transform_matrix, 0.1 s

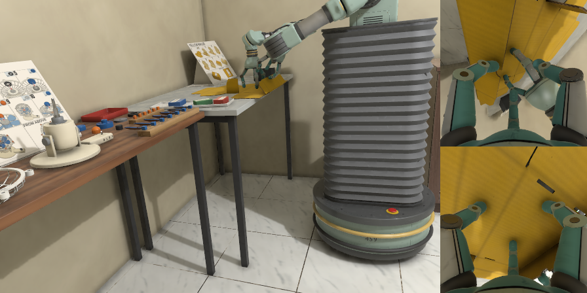R 586 -127 777, -1 0 -100, -100 4 1, 104, tips 0 -59 147, 53 30 147, -53 29 147. L 506 -68 848, 60 -24 -77, 68 66 32, 70, tips 0 45 146, 33 -18 146, -40 -23 147. Base. Camera 65 1673 1029, 37 -88 -30, -93 -36 -10
right matrix: -0.038 -0.999 -0.010 0.586 -0.999 0.038 0.002 -0.127 -0.002 0.010 -1.000 0.777; gripper: 0.104; thumb: 0.000 -0.059 0.147; index: 0.053 0.030 0.147; middle: -0.053 0.029 0.147
left matrix: -0.428 0.680 0.596 0.506 0.713 0.659 -0.240 -0.068 -0.556 0.322 -0.766 0.848; gripper: 0.070; thumb: 0.000 0.045 0.146; index: 0.033 -0.018 0.146; middle: -0.040 -0.023 0.147
base: 0.000 0.000 0.000

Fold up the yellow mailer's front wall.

right matrix: -0.034 -0.999 -0.002 0.583 -0.999 0.034 -0.003 -0.130 0.003 0.002 -1.000 0.763; gripper: 0.101; index: 0.050 0.026 0.148; middle: -0.052 0.031 0.147
left matrix: -0.425 0.680 0.597 0.467 0.714 0.657 -0.240 -0.066 -0.556 0.325 -0.765 0.847; gripper: 0.074; thumb: 0.000 0.046 0.147; index: 0.038 -0.020 0.147; middle: -0.039 -0.023 0.147
